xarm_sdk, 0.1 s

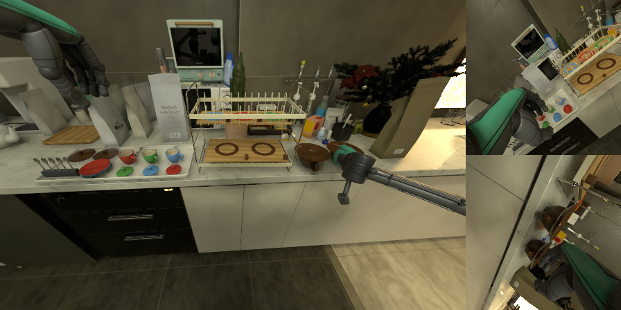R 577 -450 118, 29 -92 -28, 88 37 -30, 23, tips 15 28 124, 24 66 125, 6 66 125, -10 40 66, -21 39 60. L 421 250 398, 17 1 -99, -99 1 -17, 30, tips 15 -24 125, 21 -69 125, 4 -69 125, -12 -70 122, -27 -72 109. Base. Head 0 30. Camera 138 0 471, 81 0 -59, 0 -100 0
right.set_servo_cartesian([577.4, -450.4, 117.9, -133.5, 66.0, 156.5])
right.set_gripper_position(208)
right.move_thumb(15.0, 27.6, 124.1)
right.move_index(23.5, 66.1, 125.0)
right.move_middle(6.0, 66.1, 124.8)
right.move_ring(-9.9, 40.2, 66.2)
right.move_little(-21.0, 38.8, 59.6)
left.set_servo_cartesian([420.5, 249.7, 398.1, -170.3, 0.5, -90.3])
left.set_gripper_position(266)
left.move_thumb(14.8, -24.0, 124.8)
left.move_index(21.5, -69.1, 125.4)
left.move_middle(4.3, -69.0, 125.4)
left.move_ring(-12.2, -69.8, 121.9)
left.move_little(-27.3, -71.5, 109.4)
base.move(0.0, 0.0, 0.0)
head.move(0.1, 29.7)

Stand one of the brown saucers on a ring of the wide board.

right.set_servo_cartesian([580.1, -451.7, 117.2, -180.5, 68.6, 105.8])
right.set_gripper_position(211)
right.move_thumb(15.0, 26.8, 124.5)
right.move_index(23.7, 66.5, 125.2)
right.move_middle(6.5, 66.4, 125.1)
right.move_ring(-10.0, 40.6, 66.3)
right.move_little(-20.7, 38.8, 59.6)
left.set_servo_cartesian([420.6, 249.8, 398.3, -170.3, 0.5, -90.3])
left.set_gripper_position(268)
left.move_thumb(14.7, -24.0, 124.8)
left.move_index(21.5, -69.1, 125.3)
left.move_middle(4.4, -68.8, 124.7)
left.move_ring(-12.2, -69.9, 121.8)
left.move_little(-27.9, -71.9, 109.3)
base.move(0.0, -0.1, 0.0)
head.move(0.1, 29.8)
